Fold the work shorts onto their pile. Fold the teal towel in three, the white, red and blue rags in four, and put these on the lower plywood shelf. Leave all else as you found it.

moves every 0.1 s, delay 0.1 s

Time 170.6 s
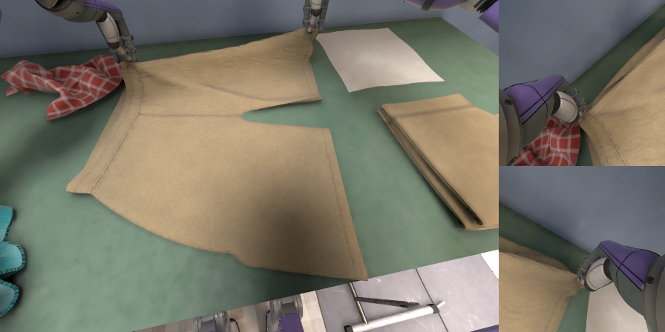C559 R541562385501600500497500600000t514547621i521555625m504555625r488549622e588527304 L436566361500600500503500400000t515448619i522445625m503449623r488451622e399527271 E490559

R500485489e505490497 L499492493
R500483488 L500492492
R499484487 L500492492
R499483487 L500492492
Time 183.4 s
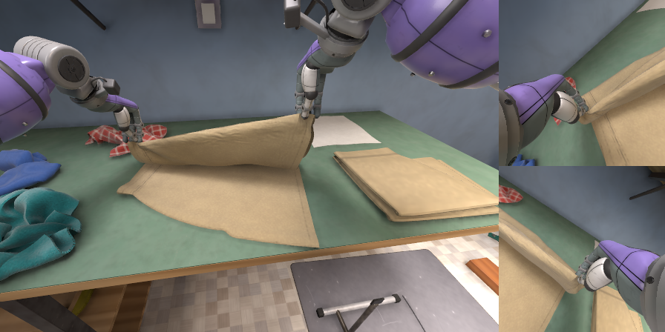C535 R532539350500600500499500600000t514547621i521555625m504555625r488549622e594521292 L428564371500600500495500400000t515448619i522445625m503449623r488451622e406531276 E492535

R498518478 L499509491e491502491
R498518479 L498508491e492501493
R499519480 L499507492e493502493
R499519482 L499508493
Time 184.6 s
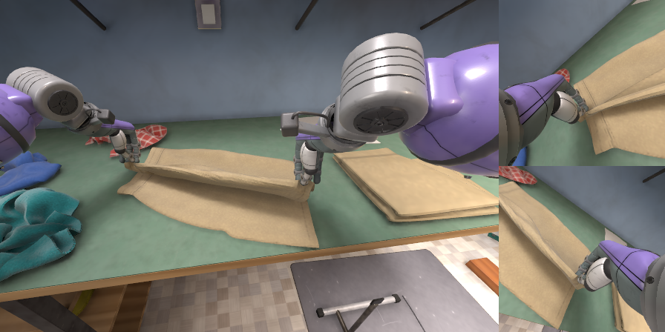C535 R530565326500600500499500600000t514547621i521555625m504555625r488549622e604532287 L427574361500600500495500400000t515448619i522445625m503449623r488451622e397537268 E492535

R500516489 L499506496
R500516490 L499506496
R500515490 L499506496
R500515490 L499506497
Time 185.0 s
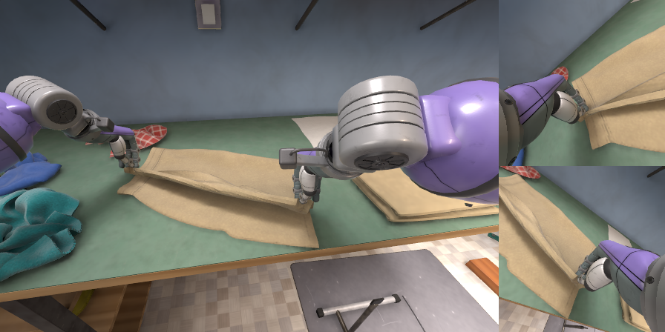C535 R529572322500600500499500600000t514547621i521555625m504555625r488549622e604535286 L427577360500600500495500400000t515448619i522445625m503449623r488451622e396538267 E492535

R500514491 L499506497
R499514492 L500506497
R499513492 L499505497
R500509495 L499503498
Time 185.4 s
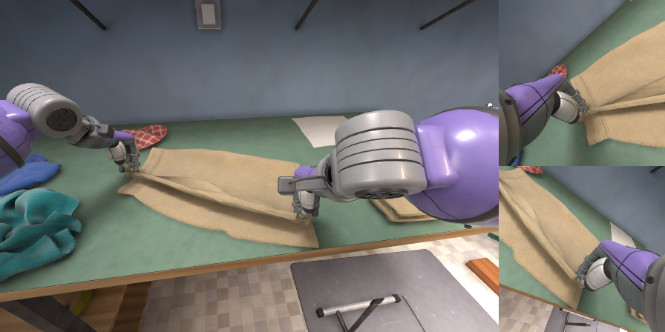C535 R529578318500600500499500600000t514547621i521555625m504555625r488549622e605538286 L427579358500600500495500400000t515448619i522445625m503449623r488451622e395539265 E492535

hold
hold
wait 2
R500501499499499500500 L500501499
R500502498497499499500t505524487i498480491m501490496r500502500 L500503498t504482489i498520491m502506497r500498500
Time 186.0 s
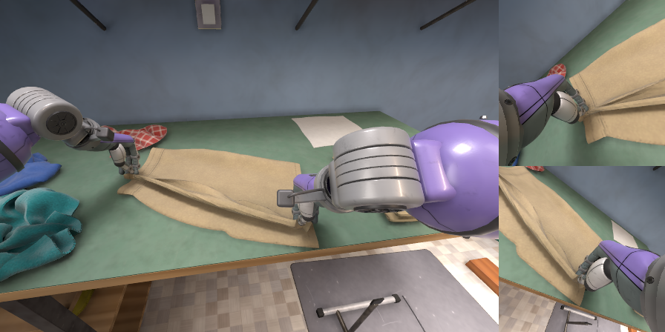C535 R529580317500600500499500600000t514547621i521555625m504555625r488549622e605538285 L426580358500600500495500400000t515448619i522445625m503449623r488451622e395539265 E492535

R501503498496500499500t503506497i499492496m500498498r500507500 L500504497t502499499i499507496m501498500r499493500
R501503498496500500500t501492502i499500499m500502500r500508500 L500504497t501513505i500500499m501495502r500492500
R500502497496500500500t501483503i498508500m500508500r500513500 L500503496t500522505i501493500m500488502r500489500
R500501497496499500500t501487504i499502500m500504501r500504500 L500502496t500520505i500498500m500492502r500495500
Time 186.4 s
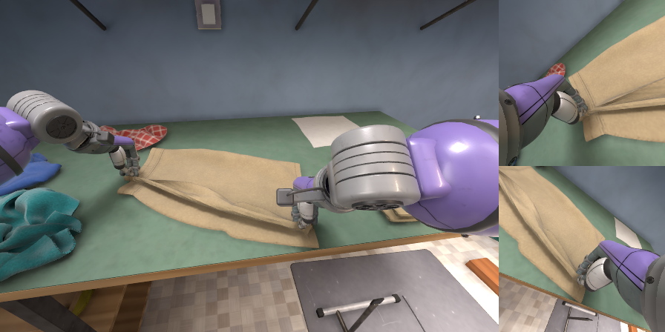C535 R529582316500600494499506600000t514543622i522557625m504556625r488556622e605539285 L426581357500600500495500400000t515453621i521443625m504446624r487444622e394540264 E492535

R500501497496499500500t500487502i499507500m500507501r500507500e500495500 L500502496t500515502i500493501m500492501r500493500
R500500497495500500500t500496500i500502500m500502500r500502500 L500501496t500503500i500499500m500499500r500498500
R500499497495500500500t500494500i500507500m500507500r500508500 L500500495t500505500i500493500m500494500r500493500
R499499496495500500500t500500499i500501500m500501500r500501500 L500500495t500500499i500498500m500499500r500498500
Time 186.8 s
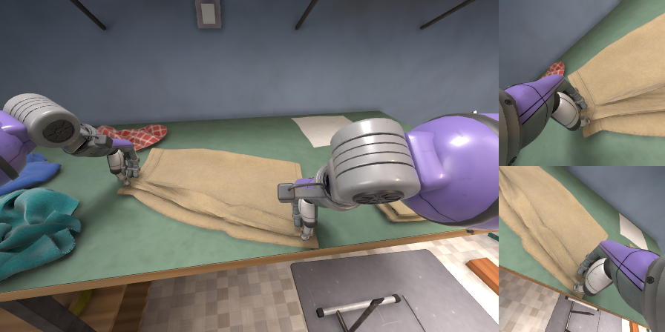C535 R529581314500599487498513599019t515529625i521563625m504563625r488563622e605537286 L426582355500600500495500400018t515470624i521438626m504437625r488437622e393540262 E492535

R499500495494500499500t500495500i500506500m500506500r500506500 L500501494t500506500i500493500m500494500r500493500
R500500495494500499500t500499500i500502500m500501500r500501500 L499500494t500502500i500498500m500498500r500498500
R500499495494500500500t500493500i500507500m500507500r500507500 L499500494t500507500i500493500m500493500r500493500
R500499495494500500500t500498500i500501500m500502500r500502500 L500500493t500502500i500498500m500498500r500498500e496496494
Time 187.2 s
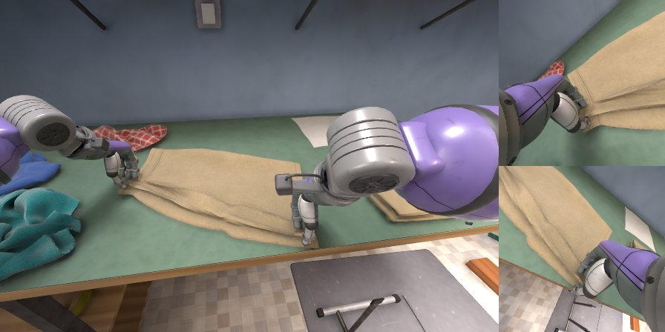C535 R529581312501598480498520598027t515526624i521568625m504568625r488568622e604537286 L426582353500600500495500400027t515474624i521432626m504432625r487432622e392540261 E492535

R500500494494500500500t500495500i500504500m500505500r500505500 L500500493t500505500i500496500m500495500r500495500
R500500494495500500500t500498500i500501500m500501500r500502500 L500499493t500502500m500498500r500498500
R500500494495500500500t500497500i500503500m500502500r500503500 L499501492t500503500i500497500m500497500r500497500
R500499494495500500500m500501500 L499500492
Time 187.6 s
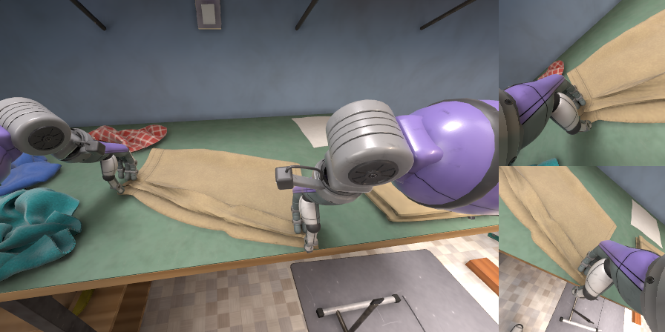C535 R529581309501596471498529596036t515521624i521572625m504572626r488573622e604537287 L426582349500600500495500400036t515479624i521428626m504427625r487427622e389539258 E492535

R500499494495500499500 L500500492
R500500494495500499500i500501500m500501500 L500500493t500501500
R500500494496500500500 L500500493
R500500495496500500500t500499500 L500500493t500501500m500499500
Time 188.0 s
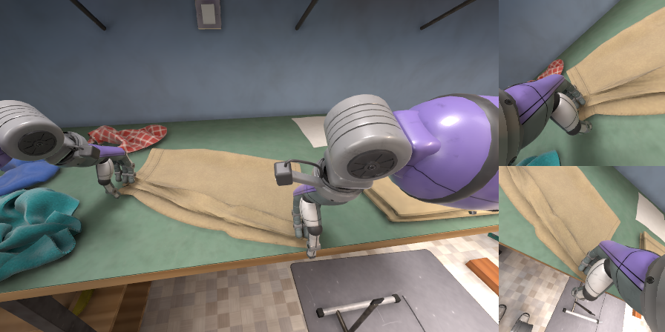C535 R529581306501593464498536593038t515520624i521574625m504574626r488574622e603536287 L426582346500600500495500400039t515480624i521426626m504426625r487426622e388539255 E492535

R500500495496500500500 L500500493
R500500496497500500500 L500500494
R500500497
L500500499
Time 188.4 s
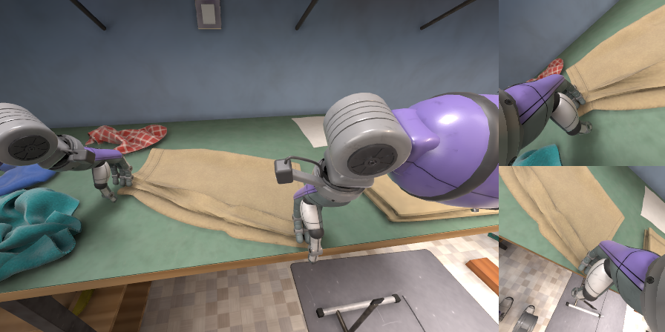C535 R529581304501592460498540592039t515519624i521574625m504574626r488574622e603536287 L426582343500600500495500400040t515481624i521426626m504425625r487426622e387539254 E492535

hold
hold
R501490503502500500500 L502490502498502500500
R503481506504500500500 L504481504496504500500
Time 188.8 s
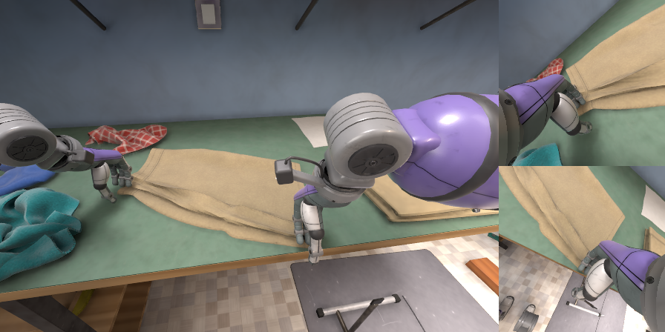C535 R529579304501592461498539592039t515519624i521574625m504574626r488574622e603536287 L426581343500600499494499400040t515481624i521426626m504425625r487426622e387539254 E492535

R504478508505501500500 L505479504495505500500
R505479509506501500500 L507482504495506500500
R507481511506500500500 L510487503495505501500
R510482513506499501500 L514493503495505501500
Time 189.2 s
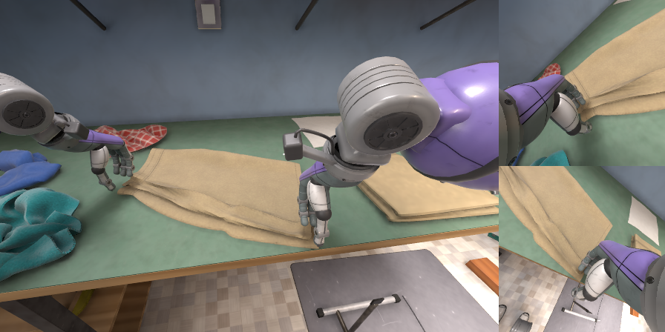C535 R531570308501595469499531595039t515519624i521574625m504574626r488574622e604532286 L429573345499600492486492401040t515481624i521426626m504425625r487426622e391536260 E492535

R514483515506498501500 L520497503495505501500
R516483518507497500500 L525497503495506501500e512493516
R520483521507497500500e515494485 L533498503495506502500
R524484523507498501500 L539498503495506502500
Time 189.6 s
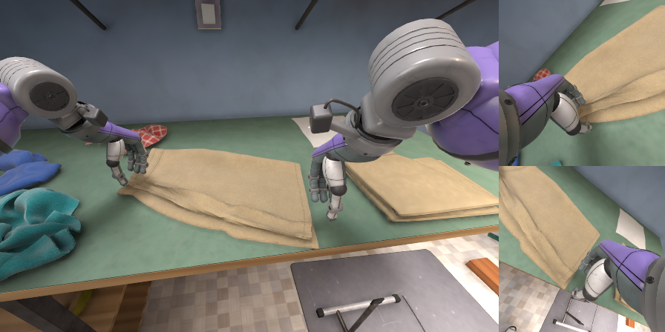C535 R538563316501598478495522597039t515519624i521574625m504574626r488574622e609530281 L439572346496599485478484404040t515481624i521426626m504425625r487426622e396533267 E492535

R528485524508498501500 L544498503495506501500
R529486524508498501500 L544499503495506501500
R529486524508497500500 L544499502495506501500
R528487523508497500500 L542499501495506502500
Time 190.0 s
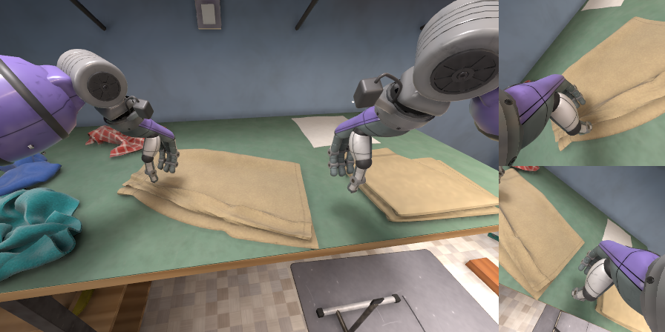C535 R549558326500599488492512599039t515519624i521574625m504574626r488574622e614530275 L456571346493597478471477407040t515481624i521426626m504425625r487426622e404532275 E492535

R525490521507498501500 L535500500495506502500
R523491519507498501500 L531500500496506501500
R519493516505499500500 L523502498497504500500e515496509
R516494514503499500500 L517506497498502500500
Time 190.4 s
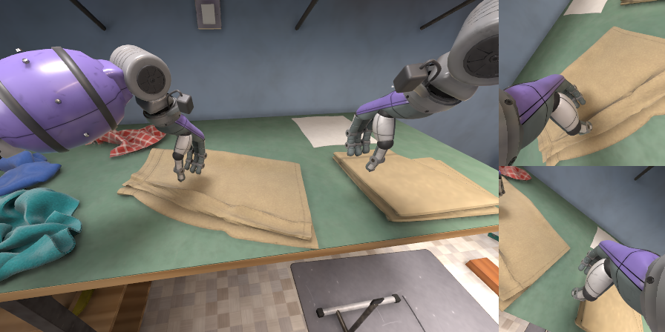C535 R560553334500600498489502599039t515519624i521574625m504574626r488574622e618531268 L470571346489596473464470412040t515481624i521426626m504425625r487426622e415531283 E492535

R513494513 L514513495499501500500
R512495511 L512521493
R511496510 L510523492
R510497508 L508523491
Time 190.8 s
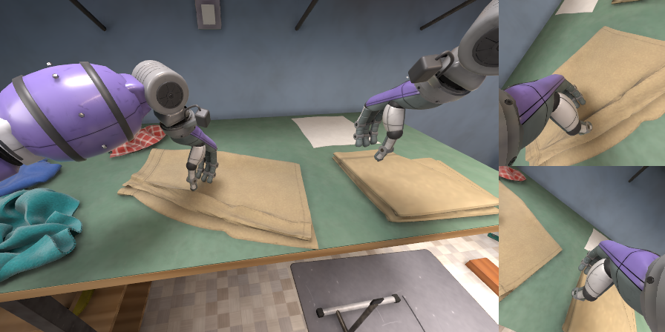C535 R565551340500600499488501599039t515519624i521574625m504574626r488574622e619531267 L476578343488595471463469413040t515481624i521426626m504425625r487426622e418533285 E492535

R506498505 L505514494
L501506498
hold
hold
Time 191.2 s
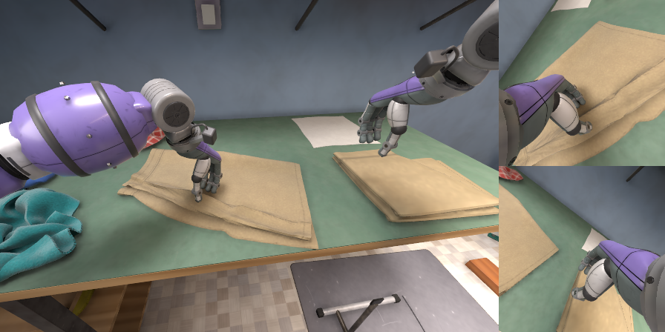C535 R568551342500600500488500599039t515519624i521574625m504574626r488574622e619531267 L478583341488595472463469413040t515481624i521426626m504425625r487426622e418536285 E492535

L499500498
L498501495
L497502493
L496502493
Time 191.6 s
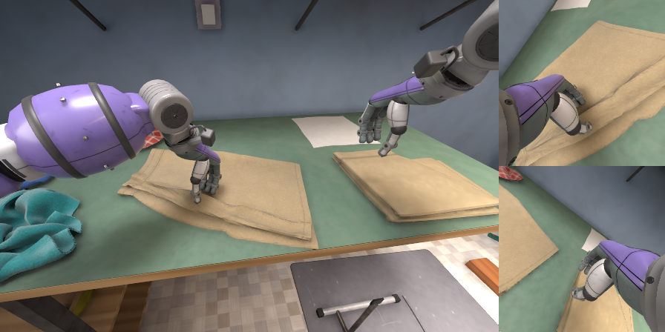C535 R568551342500600500488500599039t515519624i521574625m504574626r488574622e619531267 L477583340488595472463469413040t515481624i521426626m504425625r487426622e417536284 E492535

L496501493
L497500492
L497500492
L497500491
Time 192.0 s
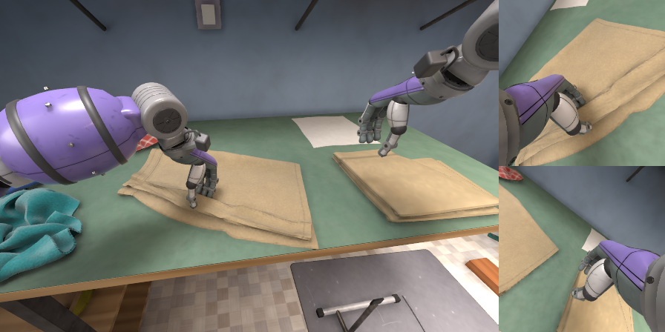C535 R568551341500600500488500599039t515519624i521574625m504574626r488574622e619531267 L475584336488595472463469412040t515481624i521426626m504425625r487426622e413537282 E492535

L496500491
L496500490
L496500490
L496500490e491496494
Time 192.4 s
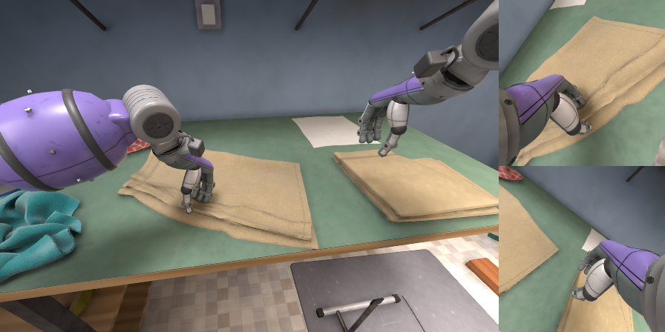C535 R568551341500600500488500599039t515519624i521574625m504574626r488574622e619531267 L474584333488595472463469412040t515481624i521426626m504425625r487426622e411537280 E492535

Re501498499 L495500489
L495500488
L495499488
L496501489
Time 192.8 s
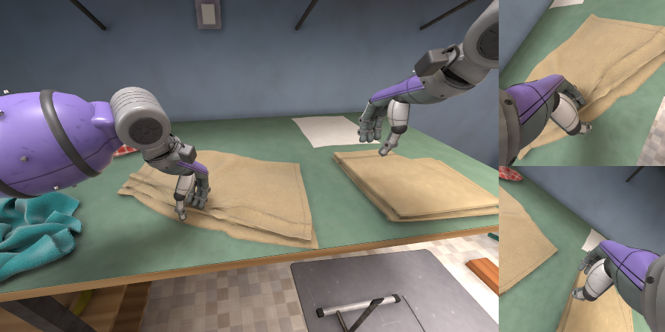C535 R568550341500600500488500599039t515519624i521574625m504574626r488574622e619530267 L472583327488595472463469412040t515481624i521426626m504425625r487426622e406536277 E492535

L495500489
L495500489
L495500489m500501500
L496500489
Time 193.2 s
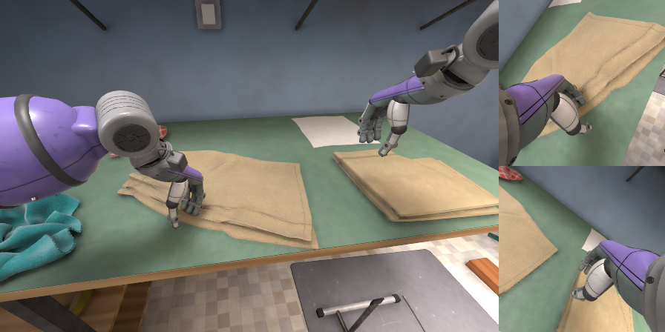C535 R568550341500600500488500599039t515519624i521574625m504574626r488574622e619530267 L470583323488595472463469412040t515481624i521426626m504425625r487426622e403536274 E492535

L496500490
L496500491
L496500491
L497500491
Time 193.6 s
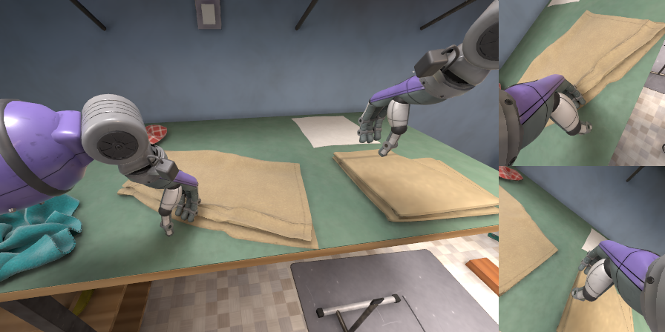C535 R568550341500600500488500599039t515519624i521574625m504574626r488574622e619530267 L468583318488595472463469412040t515481624i521426626m504426625r487426622e400536271 E492535

L497501491
L497501492
L497500493
L497500493
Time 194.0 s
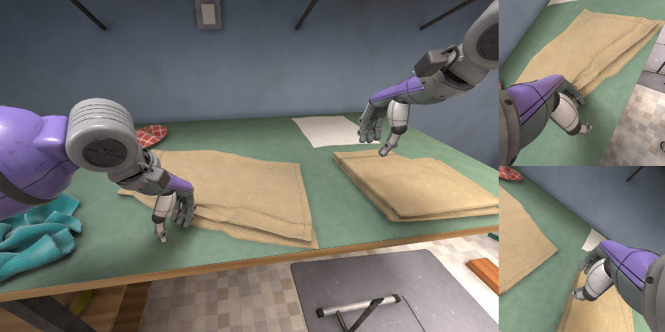C535 R568550341500600500488500599039t515519624i521574625m504574626r488574622e619530267 L467584315488595472463469412040t515481624i521426626m504426625r487426622e398536270 E492535

L497500493
L497500493
hold
hold
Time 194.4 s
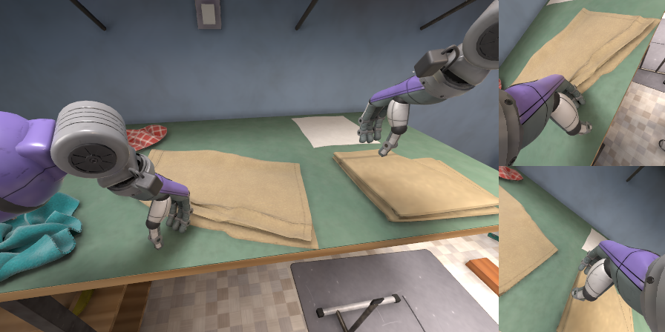C535 R568550341500600500488500599039t515519624i521574625m504574626r488574622e619530267 L465583312488595472463469412040t515481624i521426626m504426625r487426622e397536268 E492535

hold
L505491501499500501500
L509483501498500501500
L513482502498500501500
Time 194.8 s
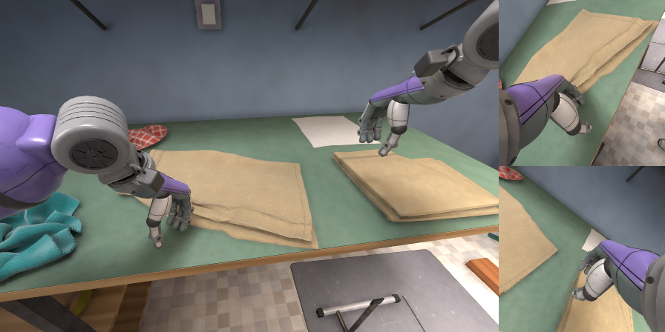C535 R568550341500600500488500599039t515519624i521574625m504574626r488574622e619530267 L467580313487595470463468413040t515481624i521426626m504426625r487426622e398535270 E492535

L515486503498500501500
L520492504
L524497505
L528500506e522494518
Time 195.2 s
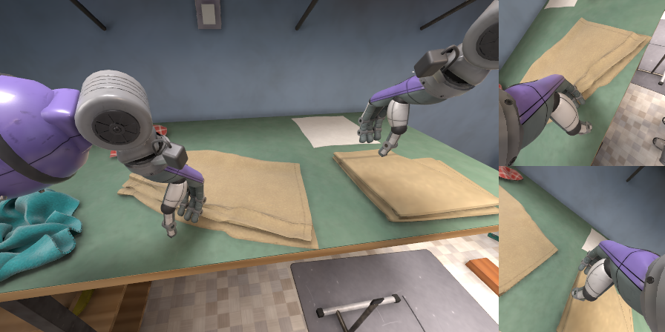C535 R568550341500600500488500599039t515519624i521574625m504574626r488574622e619530267 L476576314486594469463466414040t515481624i521426626m504426625r487426622e405533276 E492535

L532501508
L535500510
L535500510
L533500508
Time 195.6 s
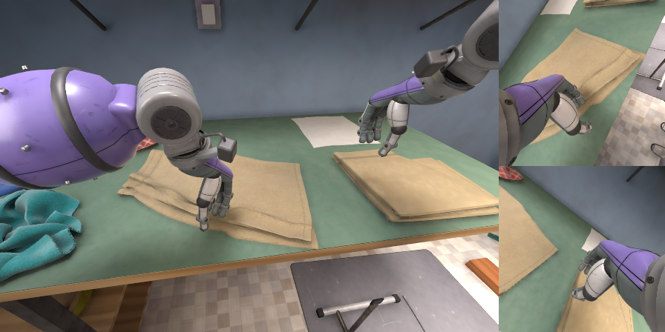C535 R568550341500600500488500599039t515519624i521574625m504574626r488574622e619530267 L488576317486594468463465414040t515481624i521426626m504426625r487426622e414531282 E492535

L529501506
L525502505
L521504504
L517510503
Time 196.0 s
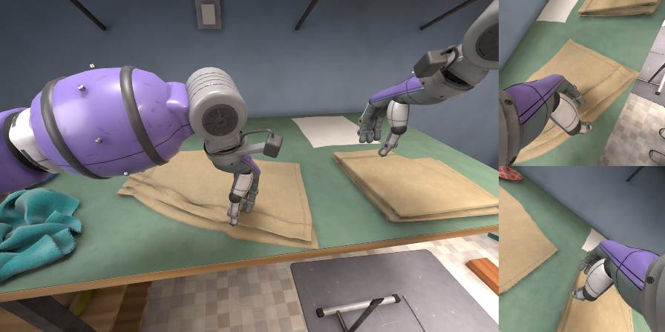C535 R568550341500600500488500599039t515519624i521574625m504574626r488574622e619530267 L501577320486594468463466414040t515481624i521426626m504426625r487426622e428532289 E492535

L514514502e510503504
L508511500
hold
L500500500
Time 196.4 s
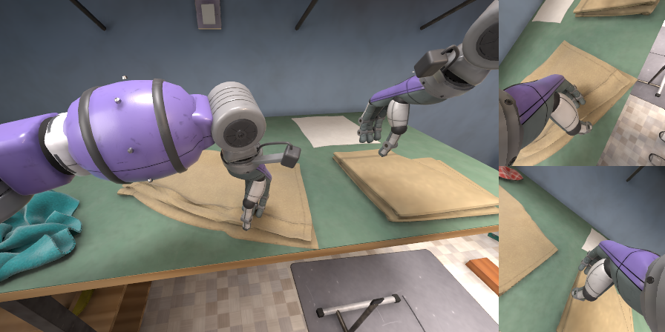C535 R568550341500600500488500599039t515519624i521574625m504574626r488574622e619530267 L505581320486594469463466414040t515481624i521426626m504426625r487426622e431532290 E492535

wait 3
L500501500
hold
L500501500
L500501500
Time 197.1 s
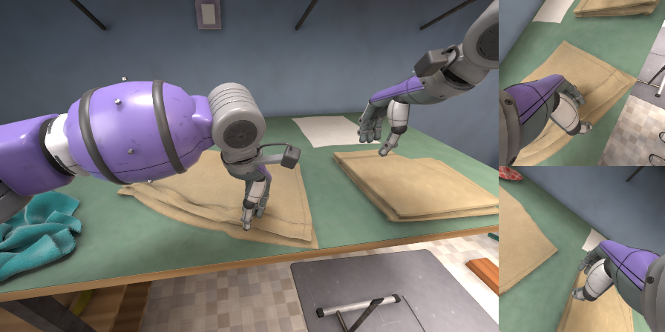C535 R568550341500600500488500599039t515519624i521574625m504574626r488574622e619530267 L505581320487594469463466414040t515481624i521426626m504426625r487426622e431533290 E492535

hold
L500501500
hold
L500501500
L500501500
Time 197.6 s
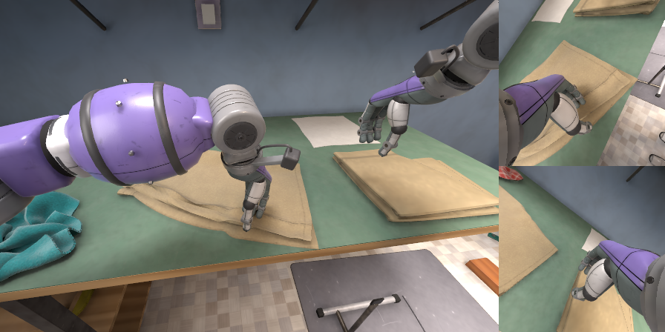C535 R568550341500600500488500599039t515519624i521574625m504574626r488574622e619530267 L505582320487594469463466414040t515481624i521426626m504426625r487426622e431533290 E492535

hold
L500501500
hold
hold
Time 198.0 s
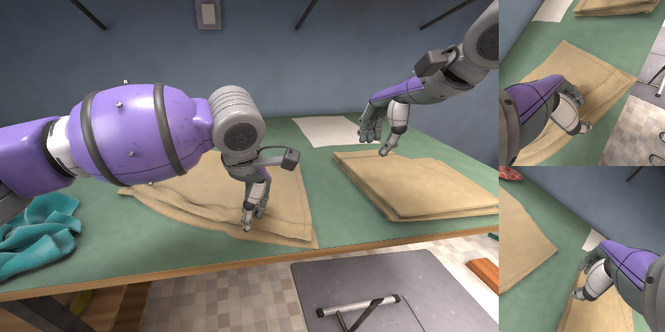C535 R568550341500600500488500599039t515519624i521574625m504574626r488574622e619530267 L505582320487594469463466414040t515481624i521426626m504426625r487426622e431533290 E492535

hold
L499500498
L498500496
L497501494
L497501493
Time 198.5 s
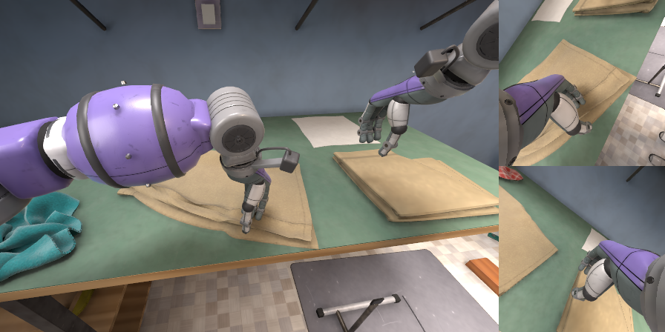C535 R568550341500600500488500599039t515519624i521574625m504574626r488574622e619530267 L504582319487594469463466413040t515481624i521426626m504426625r487426622e429533290 E492535

L497501492
L497500492
L497501493
L497501493
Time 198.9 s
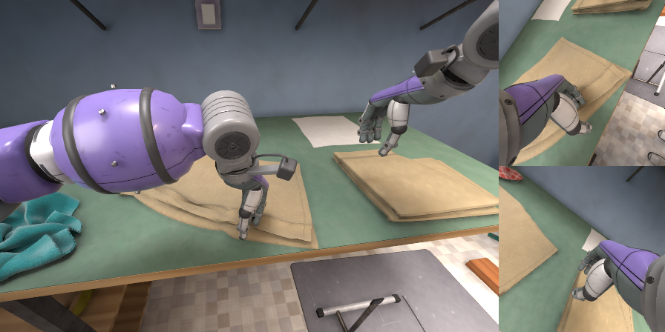C535 R568550341500600500488500599039t515519624i521574625m504574626r488574622e619530267 L503583316487594469463466413040t515481624i521426626m504426625r487426622e427534289 E492535

L497501493
L498500493
L497501493
L497501493
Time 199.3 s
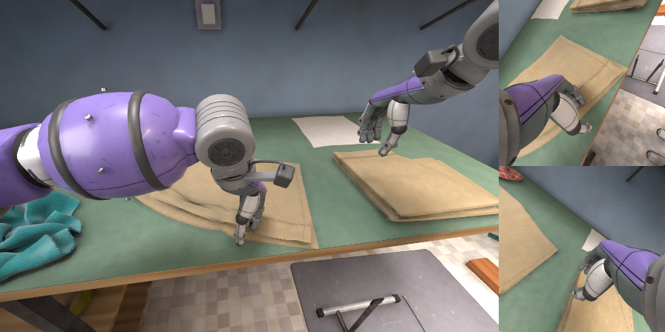C535 R568550341500600500488500599039t515519624i521574625m504574626r488574622e619530267 L502583313487594469463466413040t515481624i521426626m504426625r487426622e425534289 E492535

L497501494
L499500497
hold
hold
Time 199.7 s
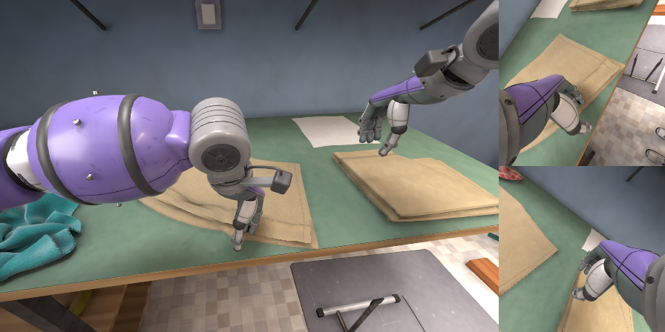C535 R568550341500600500488500599039t515519624i521574625m504574626r488574622e619530267 L501583311487594469463466414040t515481624i521426626m504426625r487426622e424534288 E492535

L502493503504500499500
L504487507508500497500i500501500r500501500
L505484511511500495500t500499500m500501500
L507487514512500495500t500497500i500503500m500503500r500503500
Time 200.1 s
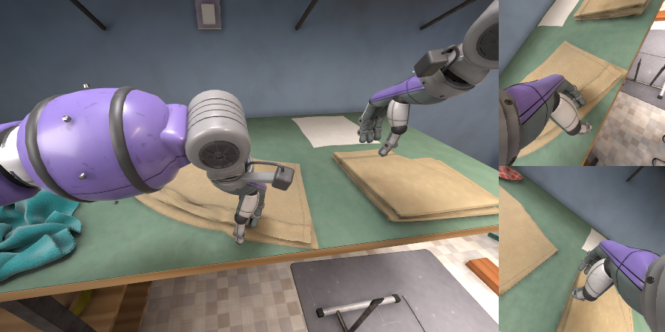C535 R568550341500600500488500599039t515519624i521574625m504574626r488574622e619530267 L503579314491597478462476411039t515481624i521427626m504426625r487426622e424533288 E492535

L508489517512500495500t501496500m500502500r500506500
L509492519512500495500t501485497i499509498m500504499r500504500
L509495520511500495500t500497500i500503500m500503500
L508497517509500496500t500493499i500505499m500504499
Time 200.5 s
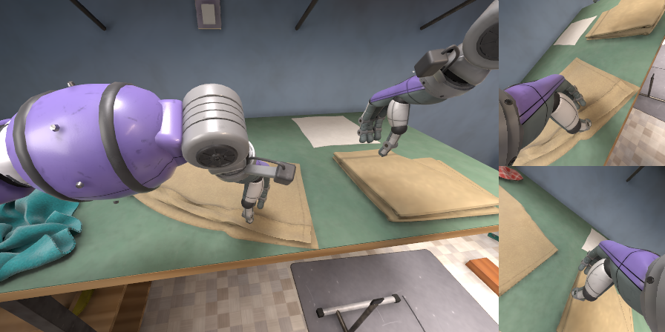C535 R568550341500600500488500599039t515519624i521574625m504574626r488574622e619530267 L507575323498600495461495408024t516470623i521433625m504430625r487431622e424533288 E492535

L504499510505500498500t501484495i500510497m500507498
Lt500499500i500502500m500501500
Lt499508502i500495501m500498501
L500500500
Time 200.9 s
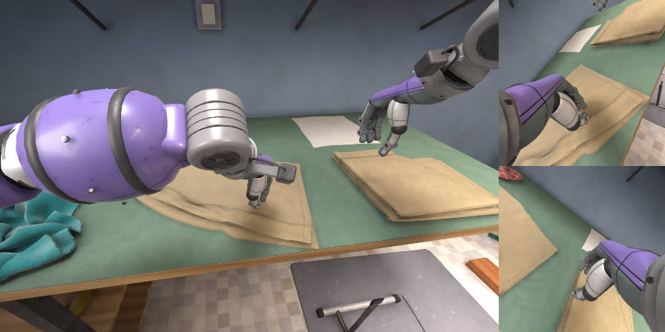C535 R568550341500600500488500599039t515519624i521574625m504574626r488574622e619530267 L508575325500600500461499408018t515468623i521436624m504433625r487431622e424534288 E492535

L500501500i500496501
L500506499
L500512498
L499515498e497506499
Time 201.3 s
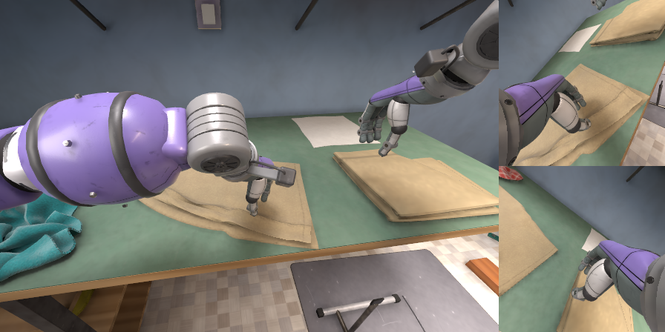C535 R568550341500600500488500599039t515519624i521574625m504574626r488574622e619530267 L508577325500600500461499408028t514475624i521432625m504431625r487431622e424534288 E492535

L499516498e497505499
L499515498
L499514498
L499509499
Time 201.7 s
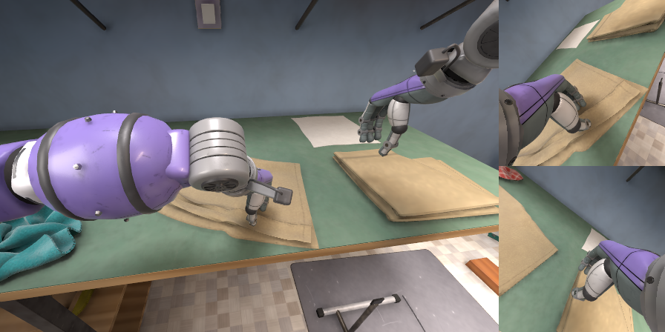C535 R568550341500600500488500599039t515519624i521574625m504574626r488574622e619530267 L508584324500600500461499408028t514475624i521432625m504431625r487431622e423538288 E492535

L500503499
hold
hold
Lt501498500i500502500m500503500r500503500
L499500499t501489498i500506499m500503499r500506500
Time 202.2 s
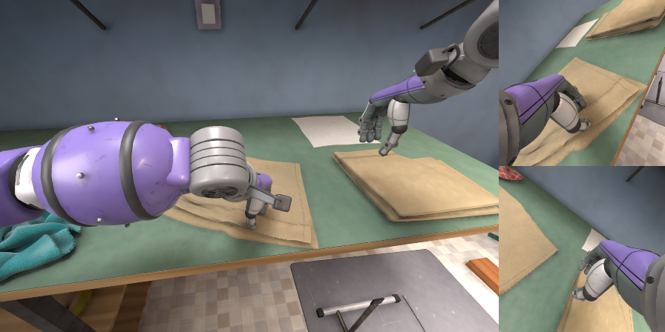C535 R568550341500600500488500599039t515519624i521574625m504574626r488574622e619530267 L508584324500600500461499408028t514475624i521432625m504431625r487431622e423538287 E492535

L499500498t503475492i500514496m500506498
L499500498t504464484i499521492m501510496r500505500
L499500498t504468483i499519492m501510496r500503500
L499500497t498516506i500493503m500498502
